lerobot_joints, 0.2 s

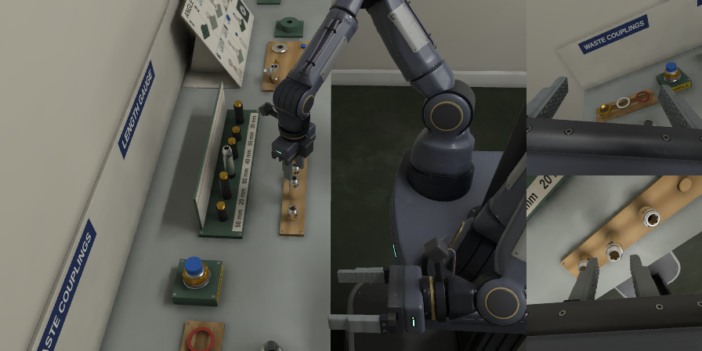R joints 17 38 46 109 -51 65 -89, 415 -113 117, 0 0 -100, -56 -83 0, 37. L joints 59 -32 -5 144 85 60 25, 322 342 321, 98 -7 -21, -15 -89 -43, 110. Torso joints 493. Base. Camera 373 743 1047, 9 -66 -74, -100 -8 -5
{"right_j1.pos": 16.6, "right_j2.pos": 38.0, "right_j3.pos": 46.4, "right_j4.pos": 109.3, "right_j5.pos": -51.1, "right_j6.pos": 64.8, "right_j7.pos": -88.6, "right_grip.pos": 34, "left_j1.pos": 59.3, "left_j2.pos": -31.5, "left_j3.pos": -5.0, "left_j4.pos": 143.7, "left_j5.pos": 85.4, "left_j6.pos": 59.7, "left_j7.pos": 24.9, "left_grip.pos": 100, "t1.pos": 493.0, "forward.pos": 0.0, "left.pos": 0.0, "turn_left.pos": 0.0}

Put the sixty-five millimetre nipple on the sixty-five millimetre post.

{"right_j1.pos": 16.6, "right_j2.pos": 38.2, "right_j3.pos": 46.1, "right_j4.pos": 109.3, "right_j5.pos": -51.3, "right_j6.pos": 64.6, "right_j7.pos": -88.3, "right_grip.pos": 34, "left_j1.pos": 59.3, "left_j2.pos": -31.6, "left_j3.pos": -5.0, "left_j4.pos": 143.7, "left_j5.pos": 85.4, "left_j6.pos": 59.7, "left_j7.pos": 25.0, "left_grip.pos": 100, "t1.pos": 492.9, "forward.pos": 0.0, "left.pos": -0.1, "turn_left.pos": 0.0}
